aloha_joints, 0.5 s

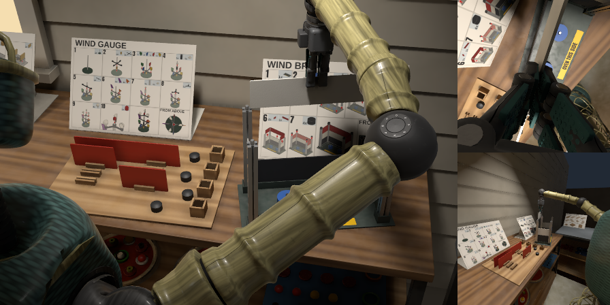R joints 120 38 76 79 112 100 -81, 829 -244 352, -1 -1 -100, -86 -51 1, 3. Torso joints 516. Base. Camera -322 -611 1040, 70 38 -61, 45 -89 -3
[2.095, 0.670, 1.326, 1.379, 1.956, 1.749, -1.410, 0.02, 0.516, 0.000, 0.000, 0.000]

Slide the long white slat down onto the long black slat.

[2.078, 0.678, 1.340, 1.392, 1.942, 1.747, -1.402, 0.00, 0.516, 0.000, 0.000, 0.000]
